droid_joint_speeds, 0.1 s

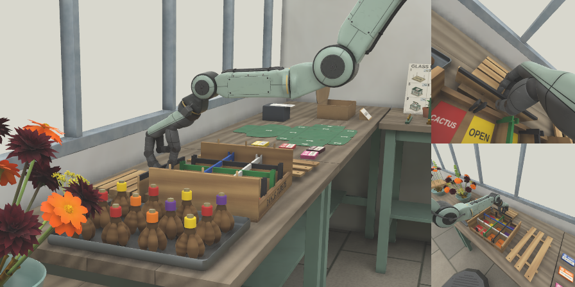R joints 30 24 62 -2 -48 4, 655 -320 77, 0 0 -100, 83 -55 0, 17, tips 19 38 149, 31 75 150, 8 74 150, -13 48 80. Torso joints 814. Base. Camera 776 1284 467, -16 -97 -20, -99 16 1

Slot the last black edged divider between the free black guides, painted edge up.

[0.00, 0.00, 0.00, 0.00, 0.00, 0.00, 0.94, 0.000, 0.000, 0.000, 0.000, 0.000, 0.000, 0.000, 0.000, 0.000, 0.000, 0.000, 0.000, 0.000, 0.000, 0.000, 0.00]
